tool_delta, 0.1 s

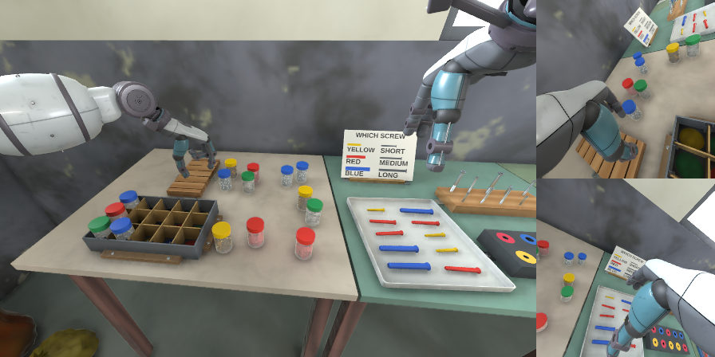R 269 148 341, 0 100 0, 32 0 95, 119, tips 21 -14 152, 30 130 154, 6 130 155. L -222 346 586, 0 100 -2, -77 -2 -64, 40, tips 21 -17 153, 21 -99 154, 8 -54 92. Camera 455, 0 55 84, 100 0 0

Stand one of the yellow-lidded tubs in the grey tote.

R500500501500500500500t500500500 L485446503501499500501t500501500i500500500m500500499
